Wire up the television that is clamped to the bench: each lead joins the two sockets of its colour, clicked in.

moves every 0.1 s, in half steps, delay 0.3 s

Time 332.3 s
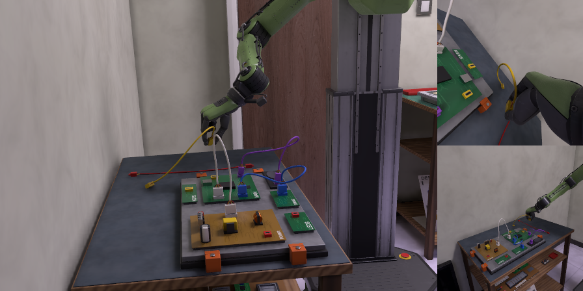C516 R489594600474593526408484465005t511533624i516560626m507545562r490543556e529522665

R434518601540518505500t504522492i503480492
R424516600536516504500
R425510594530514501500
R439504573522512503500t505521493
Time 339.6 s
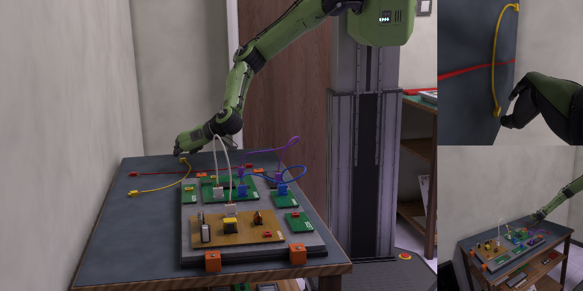C516 R466615637466557575409499459023t515521625i515574625m506544574r490540566e526543668

R496514514498494498500
R496518514496496498500
R496520514494498497500
R497520512494498497500
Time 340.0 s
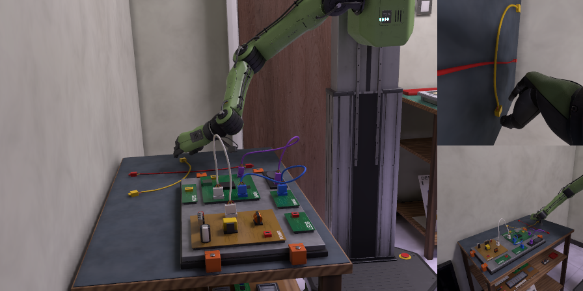C516 R466617639465558574410500456023t515521625i515574625m506544574r490540566e526542669

R497516510
R499510508498500500500
R500506504498500500500
hold
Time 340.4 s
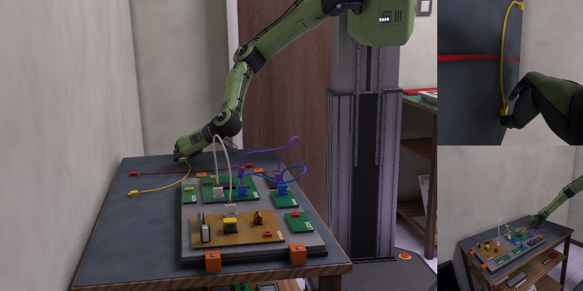C516 R465621641465561571411501455023t515521625i515574625m506544574r490540566e526543671

hold
R500500500
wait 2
Rt500506500i500495500
R502498500
Rt500506500i500495500
